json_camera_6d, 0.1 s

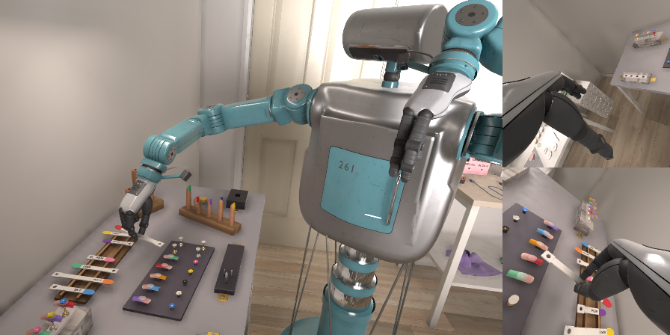R -290 168 793, -8 93 35, -46 28 -84, 1, tips 15 35 124, 16 57 125, 7 45 62. L 245 -10 481, -7 94 35, 63 -23 74, 96, tips 15 12 123, 21 -106 124, 4 -106 125. Base. Camera 532, 7 -94 -35
{"right": {"position": [-0.290, 0.168, 0.793], "rotation": [0.882, 0.231, -0.410, -0.464, 0.276, -0.842], "gripper": 0.001, "thumb": [0.015, 0.035, 0.124], "index": [0.016, 0.057, 0.125], "middle": [0.007, 0.045, 0.062]}, "left": {"position": [0.245, -0.010, 0.481], "rotation": [-0.775, -0.271, 0.571, 0.628, -0.228, 0.744], "gripper": 0.096, "thumb": [0.015, 0.012, 0.123], "index": [0.021, -0.106, 0.124], "middle": [0.004, -0.106, 0.125]}, "base": [0.000, 0.000, 0.000]}

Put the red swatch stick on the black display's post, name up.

{"right": {"position": [-0.257, 0.171, 0.791], "rotation": [0.794, 0.265, -0.546, -0.603, 0.238, -0.761], "gripper": 0.000, "thumb": [0.016, 0.043, 0.122], "index": [0.017, 0.050, 0.123], "middle": [0.007, 0.045, 0.062]}, "left": {"position": [0.246, -0.010, 0.481], "rotation": [-0.775, -0.271, 0.571, 0.628, -0.228, 0.744], "gripper": 0.096, "thumb": [0.015, 0.012, 0.123], "index": [0.021, -0.106, 0.124], "middle": [0.004, -0.106, 0.125]}, "base": [0.000, 0.000, 0.000]}
